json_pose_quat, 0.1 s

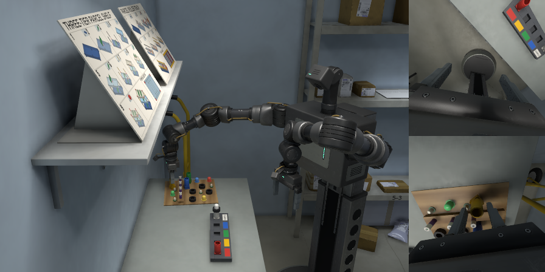R 521 -633 64, 0 0 -100, -31 -95 0, 44. L 369 117 286, 0 0 -100, 0 -100 0, 110. Base. Camera 1267 1041 1060, -46 -80 -37, -87 50 -1
{"right": {"position": [0.521, -0.633, 0.064], "rotation": [0.000, 0.987, -0.159, -0.002], "gripper": 0.044}, "left": {"position": [0.369, 0.117, 0.286], "rotation": [0.000, -1.000, -0.001, 0.000], "gripper": 0.110}, "base": [0.000, 0.000, 0.000]}

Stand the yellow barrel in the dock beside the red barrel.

{"right": {"position": [0.521, -0.633, 0.056], "rotation": [0.000, 0.987, -0.158, -0.001]}}
